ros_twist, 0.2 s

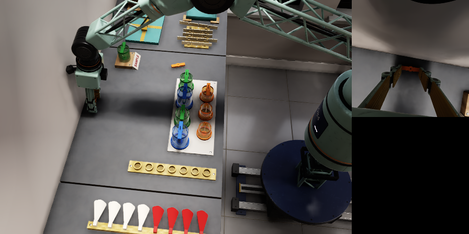R 1074 16 849, 13 0 -99, 5 -100 0, 63. Base. Camera 650 799 1979, 5 -55 -84, -99 -10 0

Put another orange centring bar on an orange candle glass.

twist: {linear: {x: 0.000, y: 0.000, z: 0.015}, angular: {x: 0.00, y: 0.00, z: 0.00}}
gripper: {position: 0.059}
cmd_vel: {linear: {x: 0.000, y: 0.000}, angular: {z: 0.00}}
